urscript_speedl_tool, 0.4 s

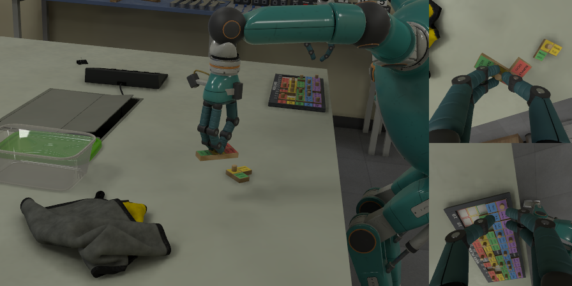R 412 437 2093, 1 100 0, 94 -1 -34, 17, tips 0 -17 146, 12 16 147, -12 16 146. L 37 416 1082, 0 100 0, 61 0 79, 2, tips 0 10 145, 12 -9 147, -12 -10 147. Base. Camera 539, 2 36 93, 100 -7 0

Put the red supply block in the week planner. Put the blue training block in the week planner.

speedl(in_tool([0.000, 0.000, -0.001, 0.00, 0.00, 0.00]), a=5) # right
rq_move(221) # right
set_thumb([0.000, 0.000, 0.000]) # right
set_index([0.000, 0.000, 0.000]) # right
set_middle([0.000, 0.000, 0.000]) # right
speedl(in_tool([0.000, 0.000, 0.000, 0.00, 0.00, 0.00]), a=5) # left
rq_move(255) # left
set_thumb([0.000, 0.000, 0.000]) # left
set_index([0.000, 0.000, 0.000]) # left
set_middle([0.000, 0.000, 0.000]) # left
set_base([0.009, -0.015, 0.021])
